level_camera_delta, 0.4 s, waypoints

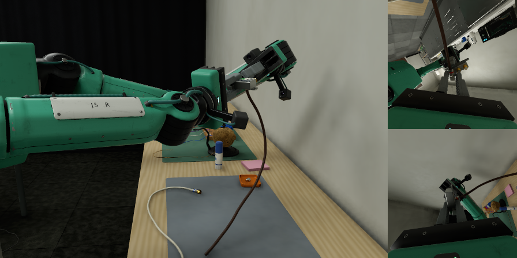R 88 95 736, 58 -19 79, 12 98 15, 16. L 108 87 772, -57 16 -80, 58 -61 -54, 18. Camera 441, 0 26 97, 100 0 0

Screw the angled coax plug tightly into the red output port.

R500499500500500500484 L498500499552485573482
